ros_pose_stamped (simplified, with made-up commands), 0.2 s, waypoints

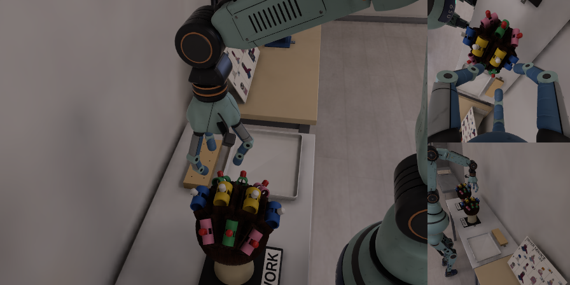R 366 -32 359, -3 0 -100, 100 1 -3, 59, tips 0 -37 146, 33 19 147, -33 19 146. Base. Camera 223 491 867, 21 -73 -65, -97 -23 -5
pose: {position: {x: 0.3657, y: -0.0322, z: 0.3585}, orientation: {x: -0.705, y: -0.709, z: 0.013, w: 0.009}}
gripper: {position: 0.0593}
thumb: {thumb_x: 0.0000, thumb_y: -0.0374, thumb_z: 0.1460}
index: {index_x: 0.0325, index_y: 0.0191, index_z: 0.1466}
middle: {middle_x: -0.0328, middle_y: 0.0189, middle_z: 0.1462}
base: {forward: 0.0000, left: 0.0000, turn_left: 0.000}

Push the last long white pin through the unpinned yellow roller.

pose: {position: {x: 0.3662, y: -0.0320, z: 0.3623}, orientation: {x: -0.705, y: -0.709, z: 0.010, w: 0.008}}
gripper: {position: 0.0591}
thumb: {thumb_x: 0.0000, thumb_y: -0.0375, thumb_z: 0.1460}
index: {index_x: 0.0327, index_y: 0.0193, index_z: 0.1466}
middle: {middle_x: -0.0330, middle_y: 0.0189, middle_z: 0.1461}
base: {forward: 0.0000, left: -0.0001, turn_left: 0.000}
